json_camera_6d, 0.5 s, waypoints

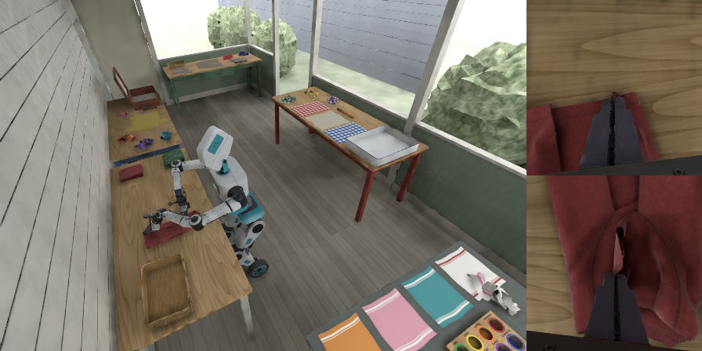R -565 350 1939, 14 87 48, -23 -44 87, 3. L -863 422 1872, -63 63 46, -36 -76 54, 3. Base. Camera 1506, -5 -77 -64
{"right": {"position": [-0.565, 0.350, 1.939], "rotation": [-0.963, 0.233, -0.138, -0.231, -0.440, 0.868], "gripper": 0.003}, "left": {"position": [-0.863, 0.422, 1.872], "rotation": [-0.687, -0.174, -0.705, -0.361, -0.761, 0.539], "gripper": 0.003}, "base": [0.000, 0.000, 0.000]}

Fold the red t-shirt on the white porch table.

{"right": {"position": [-0.565, 0.350, 1.939], "rotation": [-0.963, 0.232, -0.137, -0.230, -0.440, 0.868], "gripper": 0.000}, "left": {"position": [-0.861, 0.425, 1.868], "rotation": [-0.690, -0.167, -0.704, -0.362, -0.763, 0.535], "gripper": 0.005}, "base": [0.000, 0.000, 0.000]}
